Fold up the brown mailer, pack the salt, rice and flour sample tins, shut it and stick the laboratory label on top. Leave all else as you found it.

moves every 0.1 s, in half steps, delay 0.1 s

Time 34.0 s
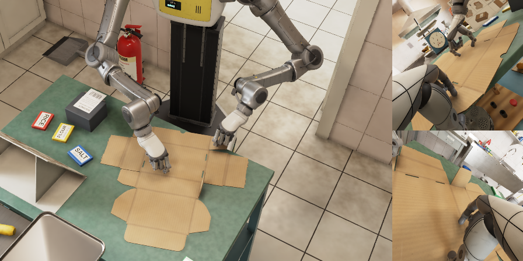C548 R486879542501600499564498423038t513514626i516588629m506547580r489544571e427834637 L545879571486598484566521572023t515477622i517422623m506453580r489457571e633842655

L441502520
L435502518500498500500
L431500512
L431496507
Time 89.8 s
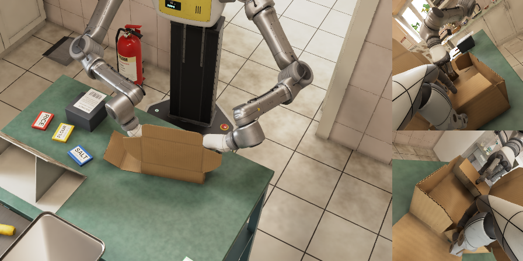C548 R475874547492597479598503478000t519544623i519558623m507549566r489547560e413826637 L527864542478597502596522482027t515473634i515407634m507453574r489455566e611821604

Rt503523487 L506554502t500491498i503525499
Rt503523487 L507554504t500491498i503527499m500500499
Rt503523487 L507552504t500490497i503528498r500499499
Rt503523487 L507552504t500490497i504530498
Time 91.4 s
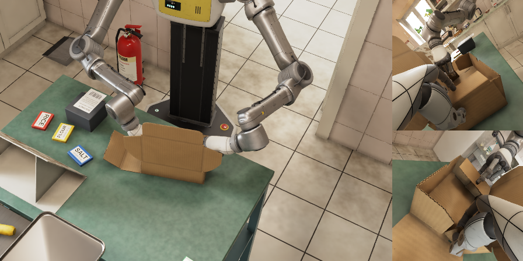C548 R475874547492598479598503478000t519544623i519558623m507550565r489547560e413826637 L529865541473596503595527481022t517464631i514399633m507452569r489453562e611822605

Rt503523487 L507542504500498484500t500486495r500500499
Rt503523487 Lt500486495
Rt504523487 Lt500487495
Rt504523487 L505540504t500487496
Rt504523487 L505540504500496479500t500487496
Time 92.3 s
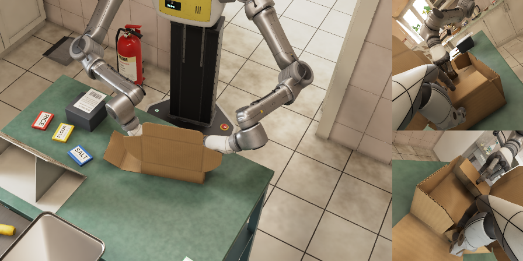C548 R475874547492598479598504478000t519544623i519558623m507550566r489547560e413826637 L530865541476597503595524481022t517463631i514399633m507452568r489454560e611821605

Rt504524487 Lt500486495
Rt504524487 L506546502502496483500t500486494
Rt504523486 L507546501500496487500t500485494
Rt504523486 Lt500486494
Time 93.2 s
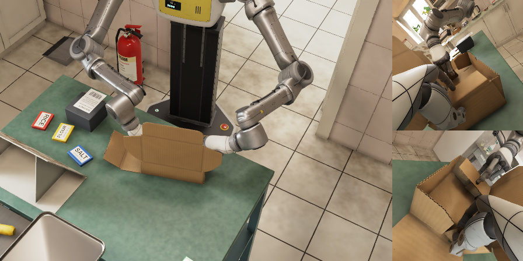C548 R475874547492598479598504478000t519544623i519558623m507550566r489547560e413826637 L530865541476597502595524481021t517463631i514399633m507452568r489454560e611822605

Rt504524487 L499550504495496454500t500487495
Rt504524486 L497552503493496447500t499486495
Rt504524486 L499556502494496445500t500486495
R498504496500500500500t504524486 L498504496502500501500t500485495i507547496
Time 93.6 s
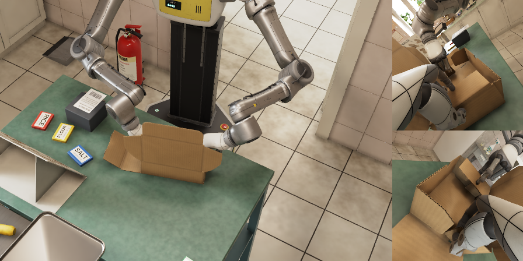C548 R475874548492598479597504478000t519545623i519558623m507549566r489547560e414826636 L529864542490599499598510481023t516465631i513400631m507452568r489454560e610819602

Rt504524486 L504508495502500510500t500483494
Rt503523487 Lt501480493i506541494
Rt503523487 Lt501479493i504530493
Rt503523487 Lt501479492
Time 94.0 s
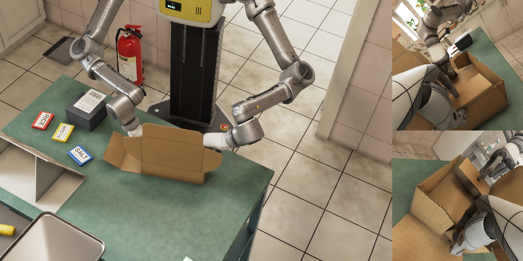C548 R475874547491597479597504478000t519545622i519558623m507550566r489547560e413827637 L528862541483599500597517480015t516467632i516421634m507452568r489454560e611819603

Rt503523487 L502520501t502477492i505530492
Rt503524487 Lt502474491i505531491
Rt503524487i503483490 Lt502474491
Rt503524487 L503518503502494483500t500487497i503520497m500500502r500501502
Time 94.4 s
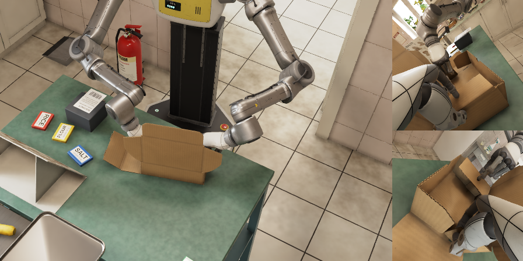C548 R474874547491597479597504478000t519545623i519558623m507550566r489547560e413826637 L528862541485599500597515481015t516468633i516421634m507452568r489454560e611818603

Rt503523487 L502514504502490473500t496512504i500492504m500501506r500502506
Rt503523486 L502512504500486466500t493537502i500474502m500503509r500502507
Rt503523486i502483489 L505514507499484465500t493539499i500465498m500501509r500501506
Rt503523486 L503516508498482469500t496531496i501463494m500500506r500501506
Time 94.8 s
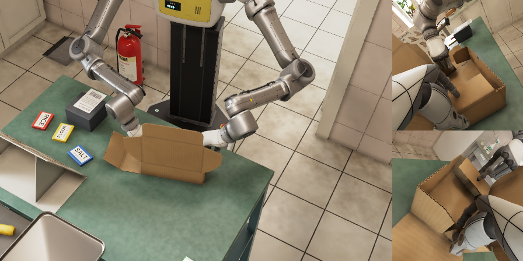C548 R474874547491597479597504478000t519545623i521558624m507550566r489547560e413826637 L529861541499600500599501488043t512490637i516408638m507454576r489456567e611815601

Rt503523487 L501502508497478473500t498513497i502478493
Rt504523487 L501498511497472476500i501488495
Rt504523487 L502496513498466480500i501494497
Rt504523487 L504496514498464487500i500501500
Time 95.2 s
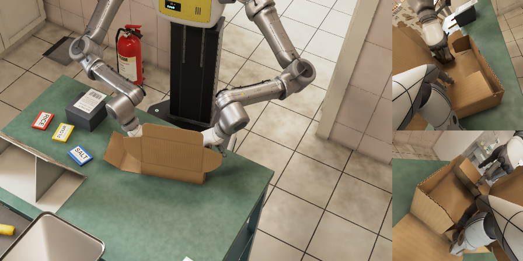C548 R475874547491597479597504478000t519545622i520558624m507550566r489547560e413827637 L530862543515599501599485505079t509510633i517377630m507453580r489457572e611814600

Rt504523487 L504498514497462495500i500503501
Rt504523487i503483490 L503500515498462499500i499504502
Rt504523486 L503500515497460500500i499505502
Rt504523487 L503500515497460500500i498506502
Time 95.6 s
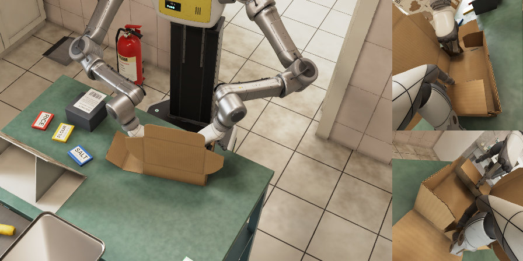C548 R475874547491597479597504478000t519545622i520558623m507550566r489547560e413826637 L531861545518598504593482531077t509510633i518380631m507453580r489457572e614815602

Rt504523487 L501500517498460499500i498508503
Rt504523487 L501500517498460499500i498510504
Rt504523487 L498500517498460499500i499509503
Rt504523487 L496502517497462497500i499509503
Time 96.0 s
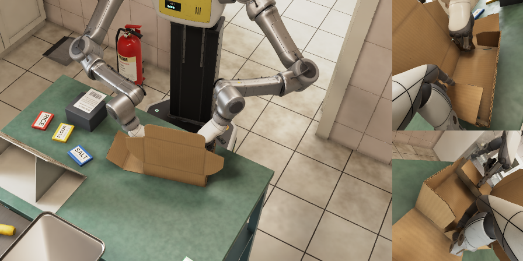C548 R475874547491597479598504478000t519545622i519558623m507550566r489547560e413826637 L531861548516598507581483556075t509510633i517384633m507453580r489457572e616818606

Rt504523487 L493502518498462499500i499508502
Rt504523487 L493502518498460499500i499508502
Rt504523487 L493504518500460497500
Rt504523487 L492504519500462497500
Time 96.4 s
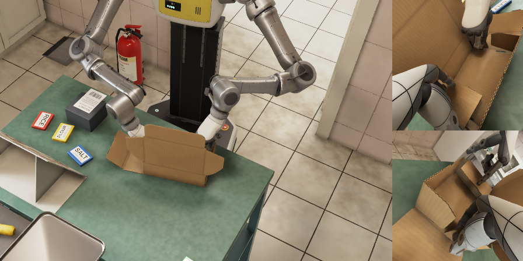C548 R475874547491597479598504478000t519545622i519558623m507550566r489547560e413826637 L529860552513599510563485576073t509510633i516388634m507453580r489457572e615823608

Rt504523487 L491504516500464497500
Rt504523487 L491504516498468499500
Rt504523487 L493506515497474500500i499506501
Rt504523486 L495508515494480500500i499508502
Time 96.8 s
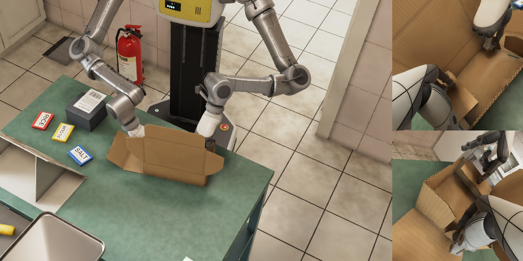C548 R475874547492597479598504478000t519545622i519558623m507550566r489547560e413826637 L527860554510599510543486589073t509510633i516388634m507453580r489457572e611828609

Rt504523486 L497508513494484500500i499508502
Rt504523486 L498512511489490504500i500509502
Rt504523487 L502516510482496506500i500510502
Rt504523487 L503520508476500506500i500509502
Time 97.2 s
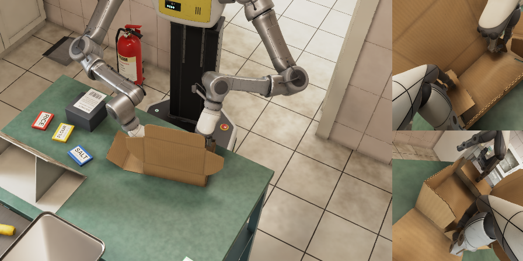C548 R475874547492597479598504478000t519545622i519558623m507550566r489547560e413826637 L526861556506600503534495594071t509510633i516392635m507453580r489457572e610833612

Rt504523487 L503522508474502509500i500509502
Rt504523486 L503522508474502509500i500509502
Rt504523486 L503520508478502507500
Rt504523486 L500516506485502505500
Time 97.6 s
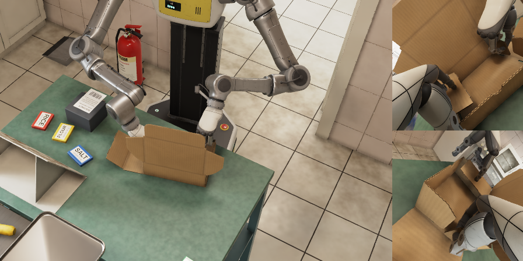C548 R475874547491597479598504478000t519545622i519558623m507550566r489547560e413826637 L527864556499599484535515592070t509510633i516395636m507453580r489457572e615838622

Rt504523486 L500512503492500503500
Rt504523486
Rt504523486 L500506503501500498500
Rt504523486
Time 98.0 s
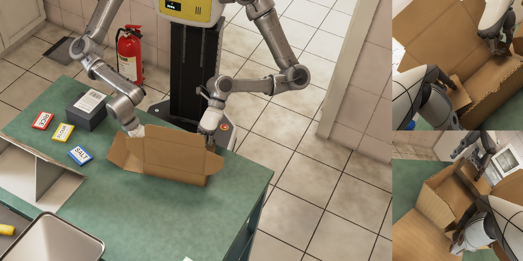C548 R475874547491597479598504478000t519545622i519558623m507550566r489547560e413826637 L527865556497597478535522591069t509510633i516396636m507453580r489457572e616841626

Rt504523486
Rt504523486
Rt504523486
Rt504523486
Rt504523486
Rt504523486
Rt504523486
Rt504523486
Rt504523486
Rt504524486
Rt504524486
Rt504523486
Rt504523487 Li501507501
Rt504523486
Rt504524486
Rt504524486
Rt504523486
Rt504523487
Rt504524486
Rt504524486
Rt504524486
Rt504523487 Li500507501
Rt504523487
Rt504524486
Rt504524486
Rt504524486
Rt504523487 Li500507502
Rt504523487
Rt504524486
Rt504524486
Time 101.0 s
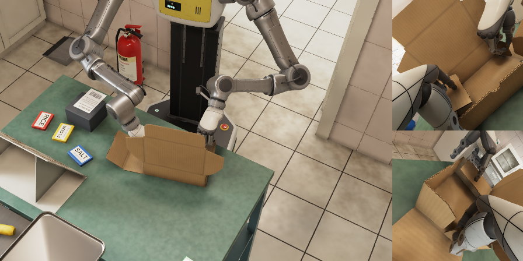C548 R475874547491597479598504478000t519545622i519558623m507550566r489547560e413826637 L527865556497597478535522591070t509510633i517396636m507453580r489457572e616841626

Rt504524486 Li500506501
Rt504523487 Li500505501
Rt504523487
Rt504524486 Li500504501
Rt504524486
Rt504524486 Li500504500
Rt504523487 Li500503500
Rt504523487
Rt504524486
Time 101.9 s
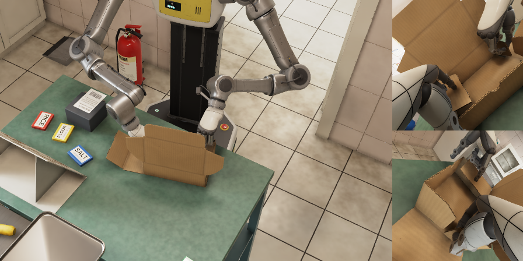C548 R475874547491597479598504478000t519545622i519558623m507550566r489547560e413826637 L527866556497597478535522591070t509510633i517395636m507453580r489457572e616841627

Rt504524486
Rt504524486 Li500504501
Rt504523487 Li500505501
Rt504523487 Li500506501
Rt504524486
Rt504524486 Li500506501
Rt504524486 Li500507502
Rt504523487
Rt504523487
Rt504524486i504484490
Rt504524486 Li500506501
Rt504524487 Li500505501
Rt504524487
Rt504524486 Li500504501
Rt504524486
Rt504524486 Li500504500
Rt504524486 Li500503500
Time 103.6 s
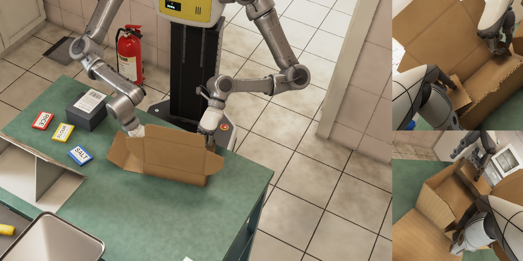C548 R475874547491597479598504478000t519545622i519558623m507550566r489547560e413826637 L527866556497597478535522591070t509510633i516395636m507453580r489457572e616841627

Rt504524486 Li500502500
Rt504524486
Rt504524486 Li500503501
Rt504524486 Li500504501
Rt504524486 Li500505501
Rt504524486
Rt504524486
Rt504524486 Li500505501
Rt504524486
Rt504524486 Li500506501
Rt504524486i504484491
Rt504524486
Rt504524486 Li500506501
Rt504524486 Li500507501
Rt504524486
Rt504524486 Li500507502
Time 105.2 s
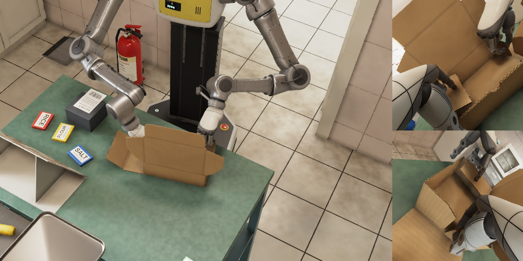C548 R475874547491597479598504478000t519545622i519558623m507550566r489547560e413826637 L527866556497597478535522591070t509510633i517395636m507453580r489457572e616841626

Rt504524486
Rt504524486
Rt504524486
Rt503524486 Li500505501
Rt503524486i503484491
Rt503524486 Li500504500
Rt503524486 Li500503500
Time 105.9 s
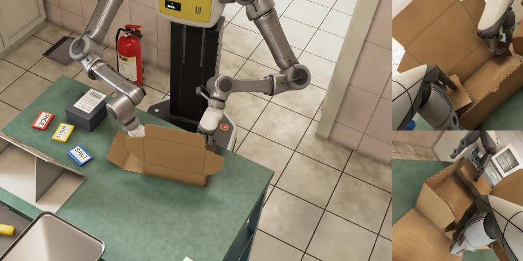C548 R475874547491597479598504478000t519545622i519558623m507550566r489547560e413826637 L527866556497597478535522591069t509510633i516396637m507453580r489457572e616841626

Rt503524486 Li500502500
Rt504524486
Rt504524486 Li500503501
Rt504524486 Li500504501
Rt504524486
Rt504524486 Li500505501
hold
hold
hold
hold
hold
hold
Li500505501
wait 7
Li500506501
hold
hold
hold
hold
hold
hold
Li500506501
hold
hold
Li500507501
hold
hold
hold
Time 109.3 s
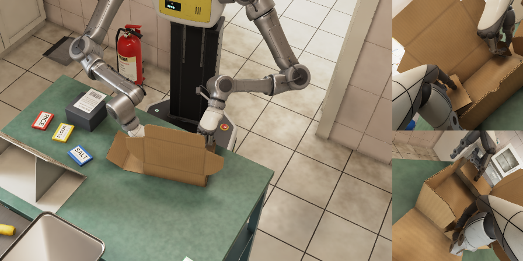C548 R475874547491597479598504478000t519545622i521558624m507550566r489547560e413826637 L527866556497597478535522591069t509510633i517396636m507453580r489457572e616841626

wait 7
Lt500498501i500506502
L500502500506502502500t501494501i500506501
L501500498510504506500t502491501i500507500
R499504502t507524485 Lt502490500i500508499
Li500509499
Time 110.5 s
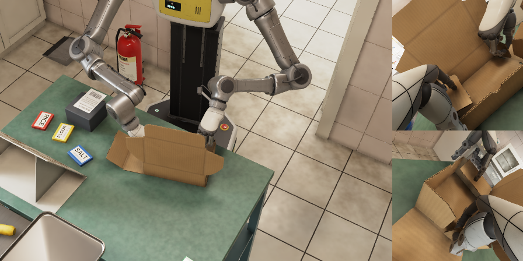C548 R475874547491597479598504478000t519545622i521558624m507550566r489547560e413826637 L527865556494598481535520591061t510502635i516397636m507453580r489457572e617840626

R497504500 L500502503504500498500t501495499i500512500
Rt507524486 Lt501494500i500507501
Rt507524486 L500504500i500508500
Rt507524486 L500504497t501495500i500508500
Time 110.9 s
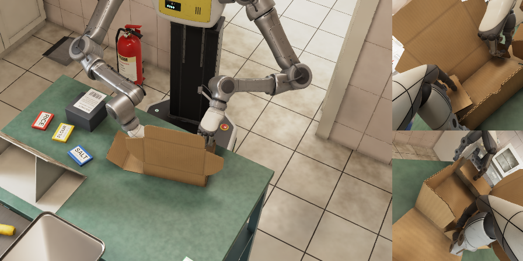C548 R475874547491597479597504478000t519545622i521558624m507550566r489547560e413826637 L527865556493598482536519591052t511495634i517400635m507453580r489457572e617840626

Rt507524486 L500504497t501496500i500507500
Rt507524486 L500504497t501496500i500508501
Rt507524486 L498504496t500494500i500510501r500500499
Rt507524486 L498502493t501481499i501523500m500500497r500500497
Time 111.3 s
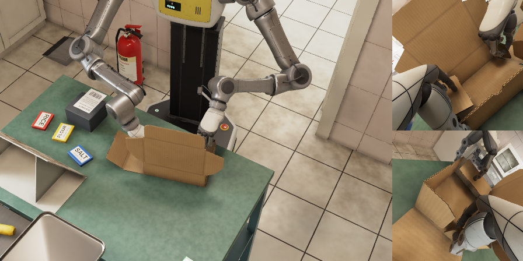C548 R475874547491597479597504478000t519545622i521558624m507550566r489547560e413826636 L526865555493598482536519591048t512492634i517403635m507453580r489457572e617840625

Rt507524486 L498502493t502468496i502534496
Rt507524486 L498504493t502466495i502534495m500500496r500500497
Rt507524486 L497504495t502472494i502525494m500500497r500500497
Rt507524486 L497502495t500490498i500508499m500500497r500500497
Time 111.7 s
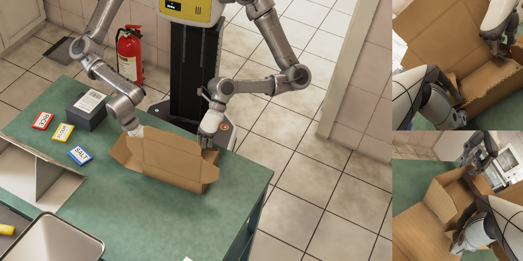C548 R475874547491597479597504478000t519545622i521558624m507550566r489547560e413826636 L526865554494598483536518592004t516465631i519436632m507453576r489456568e616839624

Rt507524486 L497498497503500500500t498502502i498496503m500500497r500500497
Rt507524486 L498500499504500498500t496522505i497480505m500500506r500501504
Rt507524486 L498504499508498497500t495527504i498478504
Rt508524486 Lt496521501i499481501r500501506
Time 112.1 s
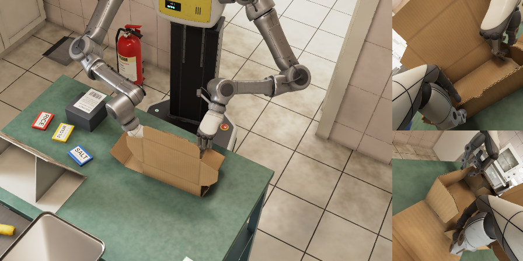C548 R475874546491597479597504478000t519545622i521558624m507550566r489547560e413826637 L526866553495599485536516592015t515472634i517428635m507454577r490457568e615839623

Rt508524486 Lt498511499i500487500r500499504
R499498502500500500500t508524486 Li500492500r500498504
Rt508524486
Rt508524486
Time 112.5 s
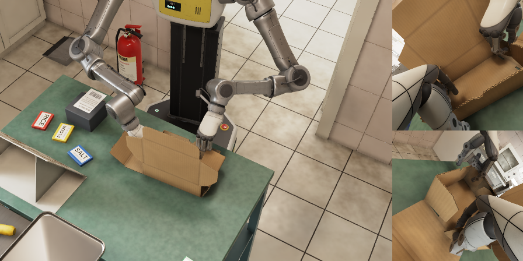C548 R475873546491597479597504478000t519545622i521558624m507550566r489547560e413826637 L526866553495599487535514593039t512488634i516411636m507453580r490456573e615839622

Rt508524486 Lr499500500
Rt508524486 Lr499500500
Rt508524486
R499502504t508524486 L499500502503500500500r500500499
R499504504t508524486 L499500502506498500500
Rt508524486 L500502500511494496500r500500499
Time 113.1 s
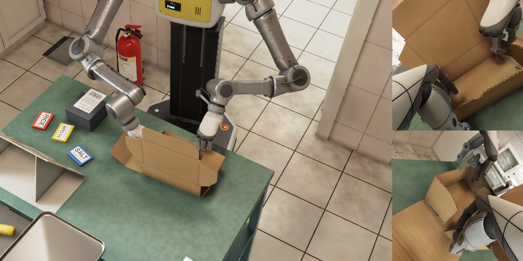C548 R475873546491597479597504478000t519545622i521558624m507549566r489547560e413826637 L526866553495599488535513593040t512488633i516410636m507453580r489456574e615839622

Rt508524486 L501506498515492495500r500500498
R497504503t508524486 L501508498516490493500
Rt508524486 L501506498515490495500m499500500r501501498
Rt508524486 L503506500514490496500
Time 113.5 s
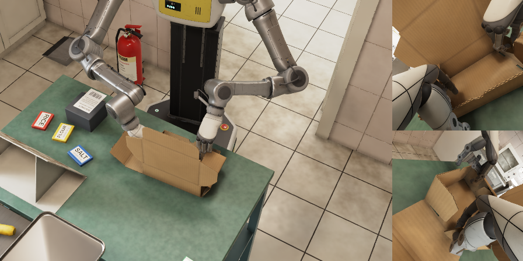C548 R475873547491597479597504478000t519545622i521558624m507549566r489547560e413826637 L526867553499600496531504595040t512488633i516410636m507453580r489456572e612838619

Rt508524486 L506508500510494498500
Rt508524486 Lm500499500
Rt509524486 L504508501503498500500
Rt509524486
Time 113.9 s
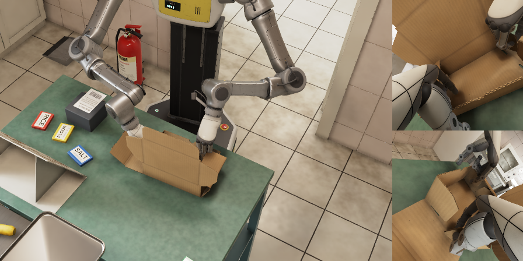C548 R474873547491597479597504478000t519545622i521558624m507550566r489547560e413826637 L526867552501600502527498596040t512488633i516410636m506453580r490457571e610837616

Rt509524486 Lm501499501
Rt509524486 Lr500500501
Rt509524486 L503494503
Rt509524486 L503476503
Rt509524486 L502448501
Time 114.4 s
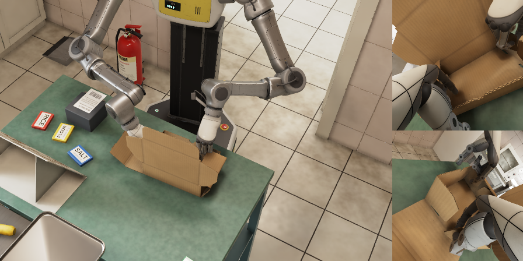C548 R474873547491597479597504478000t519545622i521558624m507550566r489547560e413826637 L527867553502600502526497596041t512488633i516410636m507453580r490457571e609837616

Rt509524486 L500424500
Rt509524486 L510416488495504506500m500501500
Rt509524486 L528424474485508511500
Rt509524486 L544444461479512516500
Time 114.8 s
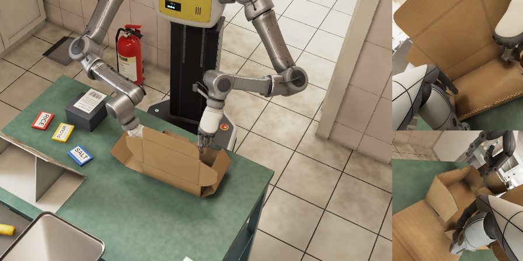C548 R475873547491597479597504478000t519545622i521558624m507550566r489547560e413826637 L528854551499600501527499596041t512488633i516410636m507452581r490457572e611832612

Rt509524486 L552464455476514519500e565480537
Rt509524486 L560478449476514522500
Rt509524486 L567482447476514522500
Rt509524486 L570490452484510518500
